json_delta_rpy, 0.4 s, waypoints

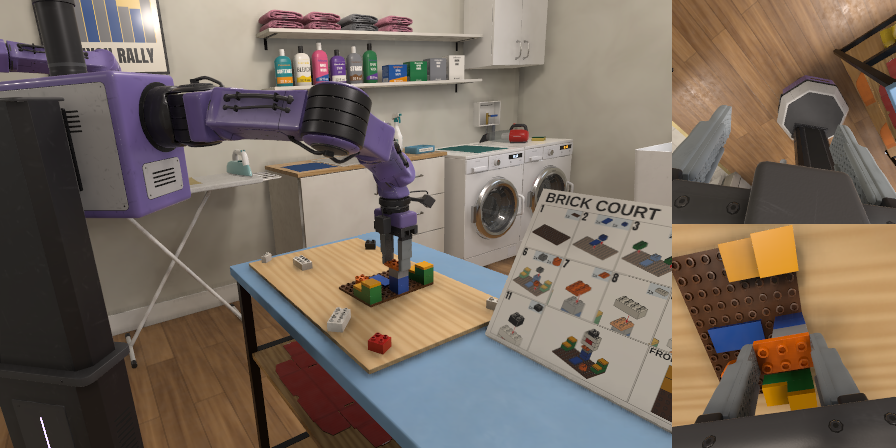R 285 -565 88, 0 0 -100, -68 -73 0, 47. L 478 293 387, 0 0 -100, 0 -100 0, 94. Camera -642 -679 444, 93 25 -27, 24 -97 -6

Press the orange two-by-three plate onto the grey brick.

{"right": {"position": {"x": -0.3, "y": 0.0, "z": -0.5}, "grip": 0.61}, "left": {"position": {"x": 0.0, "y": -0.2, "z": -0.2}}}
